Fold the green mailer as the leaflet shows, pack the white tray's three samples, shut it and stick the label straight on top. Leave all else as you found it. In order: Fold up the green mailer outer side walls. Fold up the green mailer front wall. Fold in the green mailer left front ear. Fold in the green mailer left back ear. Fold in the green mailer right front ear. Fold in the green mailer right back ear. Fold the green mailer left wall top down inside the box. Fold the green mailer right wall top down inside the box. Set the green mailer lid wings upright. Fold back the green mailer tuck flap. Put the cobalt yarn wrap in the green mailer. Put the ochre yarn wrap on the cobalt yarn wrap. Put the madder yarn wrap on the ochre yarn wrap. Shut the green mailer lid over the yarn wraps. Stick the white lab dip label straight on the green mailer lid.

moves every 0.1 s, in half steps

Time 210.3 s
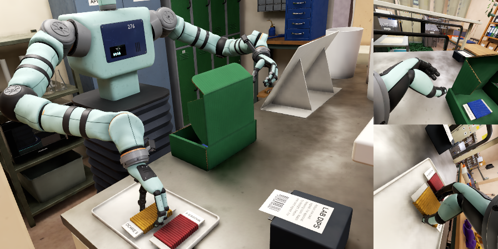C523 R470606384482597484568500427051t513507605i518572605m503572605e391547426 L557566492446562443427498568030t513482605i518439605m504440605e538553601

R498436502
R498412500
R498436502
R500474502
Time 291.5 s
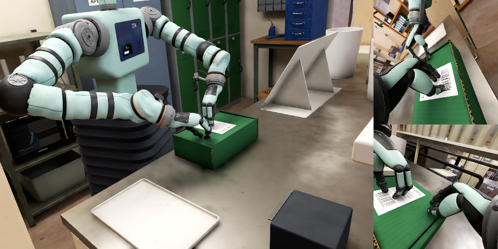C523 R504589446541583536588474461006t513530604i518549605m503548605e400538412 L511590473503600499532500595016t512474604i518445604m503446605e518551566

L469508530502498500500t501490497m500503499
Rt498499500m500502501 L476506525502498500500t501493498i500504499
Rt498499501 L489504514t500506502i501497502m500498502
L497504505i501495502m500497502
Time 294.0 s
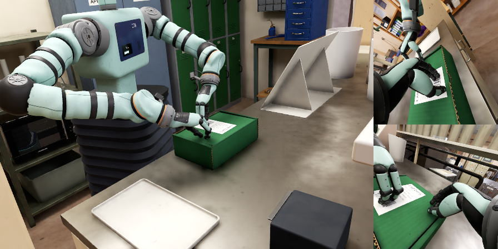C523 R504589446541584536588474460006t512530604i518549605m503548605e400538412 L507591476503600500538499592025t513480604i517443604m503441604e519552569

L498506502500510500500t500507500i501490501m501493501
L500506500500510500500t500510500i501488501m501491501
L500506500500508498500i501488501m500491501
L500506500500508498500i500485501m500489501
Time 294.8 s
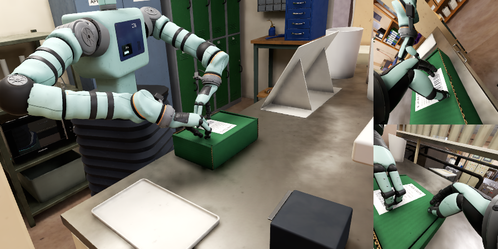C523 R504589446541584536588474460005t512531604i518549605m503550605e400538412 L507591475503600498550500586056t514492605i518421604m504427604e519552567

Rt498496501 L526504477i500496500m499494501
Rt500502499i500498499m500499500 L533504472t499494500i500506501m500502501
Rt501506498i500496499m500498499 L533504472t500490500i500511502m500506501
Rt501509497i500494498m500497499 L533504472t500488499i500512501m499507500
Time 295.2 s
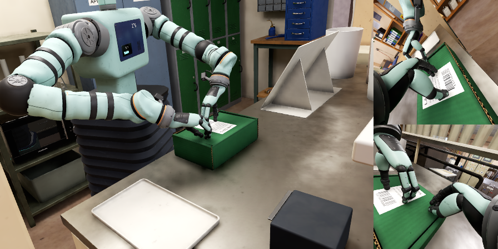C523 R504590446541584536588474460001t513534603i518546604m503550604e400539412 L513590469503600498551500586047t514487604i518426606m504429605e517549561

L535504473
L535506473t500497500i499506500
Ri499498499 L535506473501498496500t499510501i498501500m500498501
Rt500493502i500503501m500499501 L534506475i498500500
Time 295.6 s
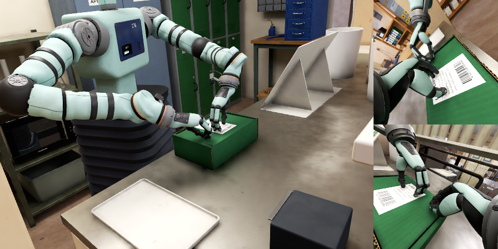C523 R504590446541584536588474460000t513537602i518545604m503549604e401539412 L520590462502600498551501586041t514485604i519431605m503431605e514545553

L527506479
Ri500503501 L517506489t499506500i498499500m500499500
Rm500499501
hold
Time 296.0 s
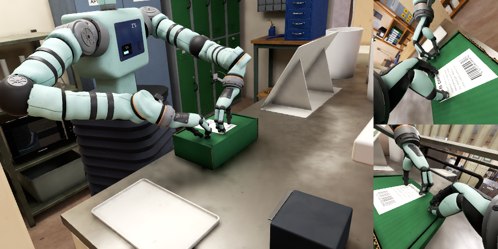C523 R504590446541584536588473460005t513531604i518548605m504549605e401539412 L522590460503600498551500586049t513492605i518430605m504431605e512542548

Lt500499500i498498500
Rt499498501m500499501 L506506499501496494500t500499500m500499500
L508506493501488484500e507496508
L510508490500486480500m500498501e507492506
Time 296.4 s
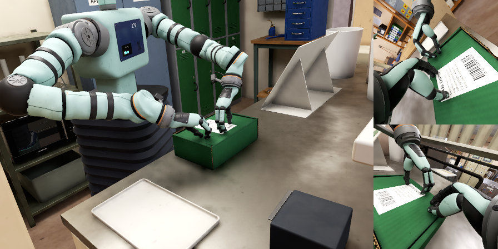C523 R504589446541584536588473460005t513531604i517549605m504549605e400538412 L523589459510599497546498589049t513492605i517430605m504430605e513542549

Rt499497501m499499501 L518508485m500499500e494486489
L516508491501496494500m500501500e495488487
L498510510m500501500e513500515
R502508502 L480512526i499497500e524510538
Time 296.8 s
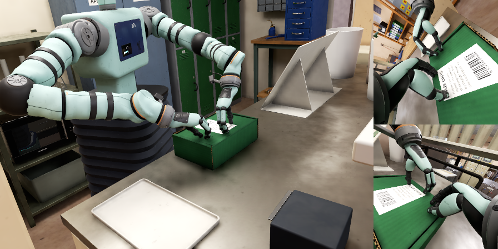C523 R504589446541583536588473461006t513530605i517549605m503548605e400538412 L523589459514599497544497590050t513492605i515429605m504430605e514540550

L470512534i500498500
Rm500500501 L465512537i503500501
L463512537i503502501
L463512537i504504501
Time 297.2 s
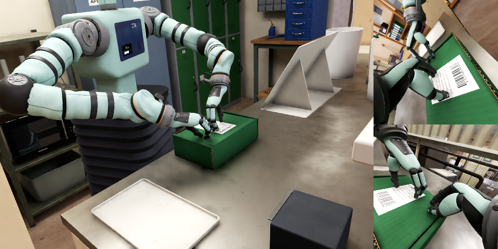C523 R504589446541584536588474461006t513530605i517549605m503548605e400538412 L516590466514599496543498590052t513492605i514425605m503429605e519543559

Rm500501501 L465512537
L467512538i504506501
L465512537i505507501
Rt498499500 L470512532i505508501
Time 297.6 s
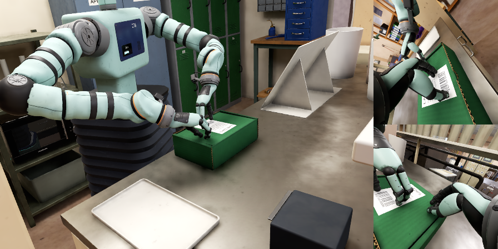C523 R504589446541583536588474461006t513530605i517549605m504548605e400538412 L508590473514599496543498590051t513492605i516426605m504430605e522545567

Li504508501
Rm500502501 L496512507i503508500
Li503509500
Rt497499500m499502501
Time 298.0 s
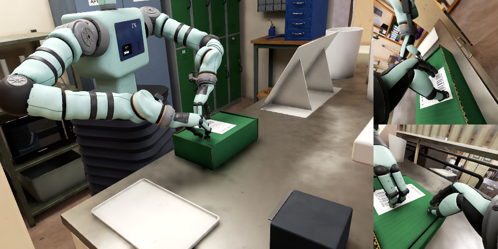C523 R504589446541583536588474460005t514530605i517549605m504548605e400538412 L507590474513599496543498590050t513492605i517428605m504430605e523545568

L501510506503502503500i503508500
Rt497498500 L505508507497502514500i503508500
L507506508491502521500
L507500506489502524500
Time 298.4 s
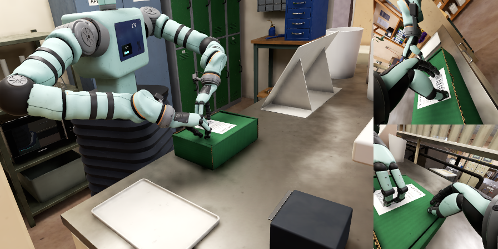C523 R504589446541584536588474461006t513530604i517549605m503548605e400538412 L507590475502600491544507589046t512491604i520436605m504430606e522548570

Rt497498500 L513500499489500522500i498497500
L524502485494500511500i498494500
L533504472
Rm500501501 L536504467t497500500i499497500
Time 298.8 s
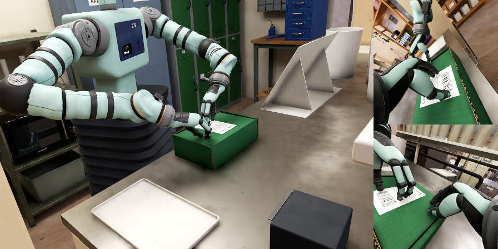C523 R504589446541584536588473460006t512530604i517549605m503549605e400538412 L512589471494599488544513589049t516492605i518431605m504430606e521549568

L538504467t496500500
L538504467t495500500
L538502467t494499500
L538502467
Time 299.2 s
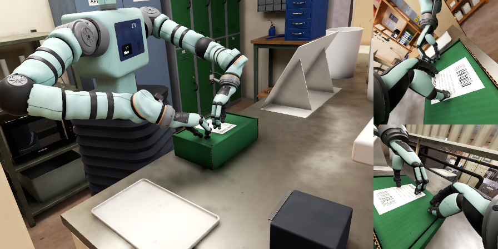C523 R504589446541584536588474460006t512531604i517549605m503549605e400539412 L520589463494599488544513589050t515492605i518430605m504430606e518546559

Rt498497501 L538502467t494499500
L537504469
Rm500500502 L530504474t495499500
L517504487t494499500
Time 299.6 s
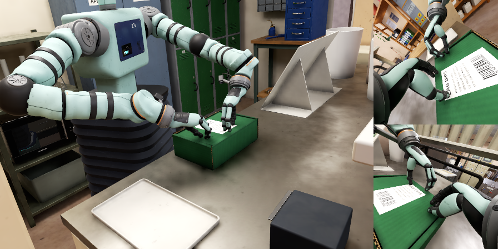C523 R504589446541583536588473460006t512531604i517549605m503549605e400538412 L526589457494599488544513589050t513492605i518430605m504430605e512541547

hold
Rm500500501
Lt495498499
Re497514505
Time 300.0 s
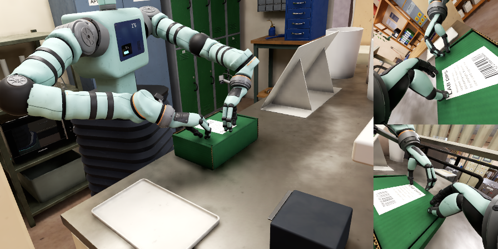C523 R504589446541584536588473460006t512530604i517549605m504548606e400538412 L526589457494599488543513589049t512491604i518430605m504430605e511540547

Re486538515 Lt495499499
Re478560526 L502504500
Re474572533
R501508504m500501500e476580542 Lt497500500
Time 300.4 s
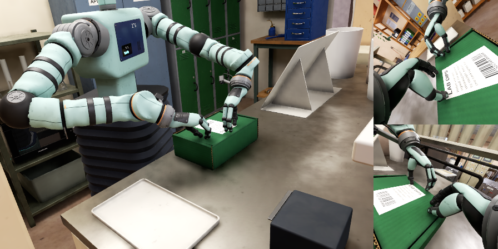C523 R504589446541584536588474460006t512530604i517549605m504548606e396548417 L526589457494599488543513589049t512491604i518430605m504430606e511540547

Re478586553
Re482588562
Rt499496501e491566549
Rt499496501
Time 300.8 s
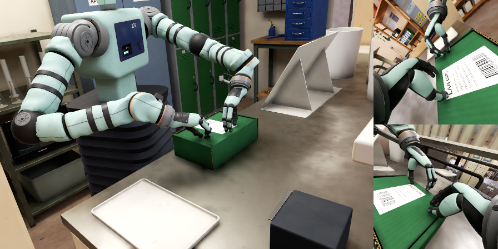C523 R504589446541583536588474461005t512531604i517549605m504549605e393564427 L526589457494599488544513589049t511491604i518430605m504430606e511540547

Lt498500501
hold
Rm500499500
R502504502t499495501 L502500500t499500500e502494500
R502494502 L502486502e511486506
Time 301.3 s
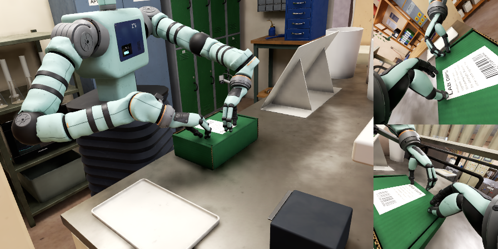C523 R504589446541584536588474460006t512530604i517549605m504549605e393564427 L526588456495599488544513589049t511491605i518430605m504430606e512540547

R502482500500500502500t499491501i500503500m500503500 L503466507500498502500t499503500i500497500m500497500e523480517
R497468497 L508442520503490507500t501503500e536474532
R487460495498498502500t501498500i500504501m500504500 L509428535506484511500t502504500i500496500m500496500
R485458495499498504500t501499499i500505500m500505500 L511428543505482513500t502504500i500496500m500496500
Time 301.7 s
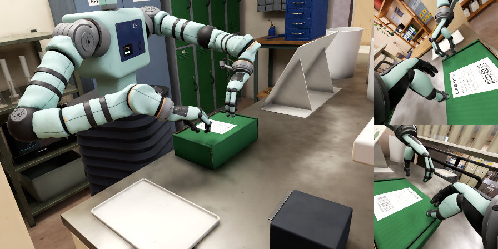C523 R503583445539584536589475461016t512523605i518552605m504552605e393560424 L529576461490599490535513593056t512495605i518427605m504426606e519534554

R486458491499498504500t501500499m500503500 L515438551507480514500t501505500i500496500m500496500
R488460489t501495500i500507500m500507500 L520450556507480514500t500505500i500496500m500496500
R488464489500498502500t501498500i500503500m500503500 L525458561507480514500t500504500i500496500m500496500
R487466487t500493500i500507500m500507500 L528464568507482514500t500505500i500495500m500495500
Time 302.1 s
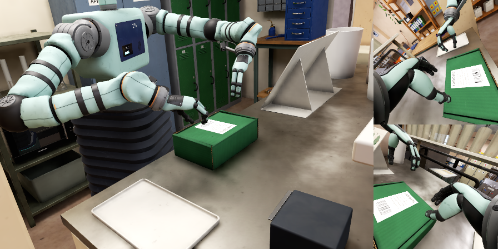C523 R500575442537585536590477462025t513521605i518558605m504558605e391551420 L533566473482598493519510598066t512500605i518422605m503421606e527529567

R483468484498498502500t500498500i500502500m500502500e488464489 L527468573508482512500i500496500m500496500
R481470484497498503500t500493500i500507500m500507500 L528472576508480512500t500505500i500495500m500495500
R480472481t500498500i500502500m500502500 L528476578507480514500t500504500i500496500m500496500
R480474479500498502500t500493500i500507500m500507500 L528476578507482514500t500504499i500496499m500495499
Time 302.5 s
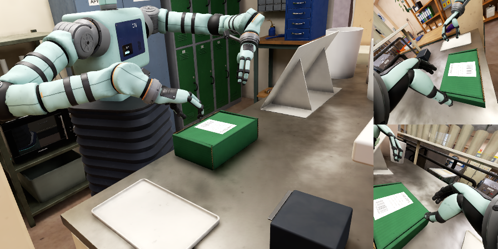C523 R496569437535586536591478464035t513516605i518563605m504564605e387542417 L540560489474596495503506600078t512506605i518415605m503416606e532526582

R480476477499498504500t500498500i500502500m500502500 L530474576507482514500t500504499i500497499m500496499e509476561
R479476475t500493500i500507500m500507500 L533476575509480514500t500504499i500496499m500495500
R479476475498498502500t500498500i500502500m500502500 L528478568508482512500
R478478477497498503500t500493500i500507500m500507500 L512486539
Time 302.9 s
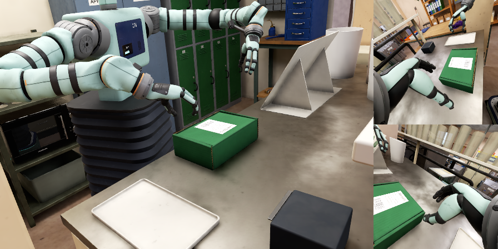C523 R492564431533588536592480465046t512511605i518569605m504569605e383532416 L546556504466594496490501599081t512510603i518411604m503410605e534521596

R477480476t500497500i500502500m500502500
R475480472500498502500t500493500i500507500m500507500 L500498502
R475480472500498502500t500497500i500502500m500502500
R475480474497498503500t500492500i500507500m500507500
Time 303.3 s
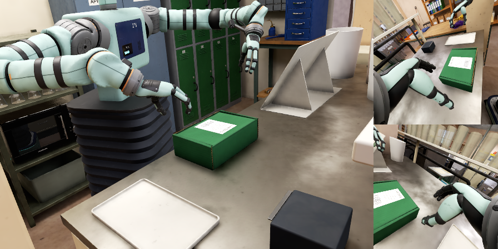C523 R487561425531588535592481467057t512505605i518574605m503574606e378527417 L546556504466594496490500599081t512510603i518411604m503410605e534521597

R477480474t500496500i500503500m500503500
R477480476499498504500t500492500i500508500m500508500
R478482479t500489499i500510500m500511500
R488488489t501489498i500511498m500511499
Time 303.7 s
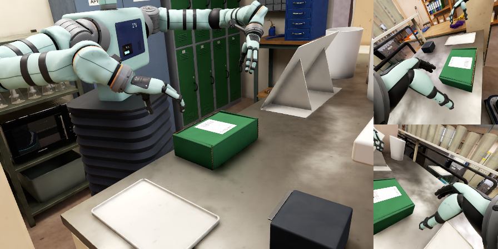C523 R482557420529589535593483468078t512494604i518585605m503585606e375526419 L546556504466594496490500599081t512510603i518411604m503410605e534521597

hold
Ri500503499
Rt500499500i500501500
hold
hold
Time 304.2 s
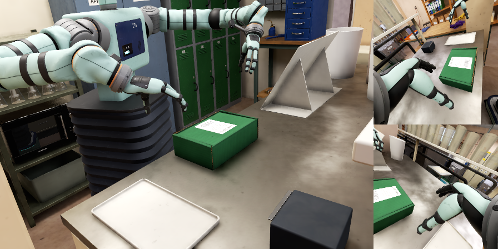C523 R482557419528589535593483468080t513489603i518590604m503589605e375526419 L546556504466594496490500599081t512510603i518411604m503410605e534521597

R497496505
hold
hold
hold
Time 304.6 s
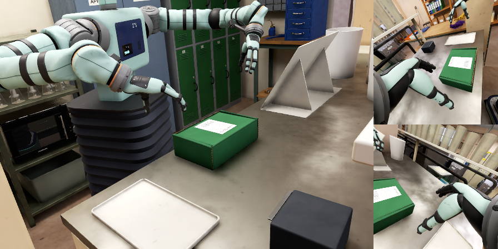C523 R482557420528589535593483468080t513489603i518590604m503589605e374526419 L546556504466594496490500599081t512510603i518411604m503410605e534521597

hold
hold
hold
hold
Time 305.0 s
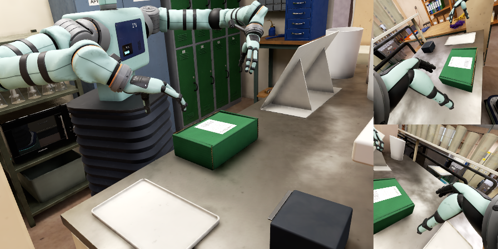C523 R482557420528589535593483468080t513489603i518590604m503589605e374526419 L546556504466594496490500599081t512510603i518411604m503410605e534521597

hold
hold
hold
hold
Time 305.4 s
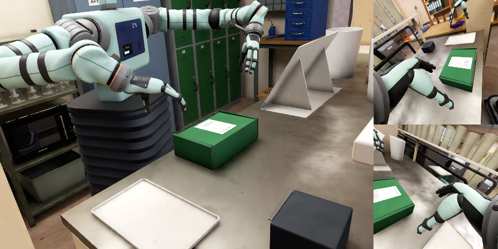C523 R482557420528589535593483468080t513489603i518590604m503589605e374526419 L546556504466594496490500599081t512510603i518411604m503410605e534521597

done
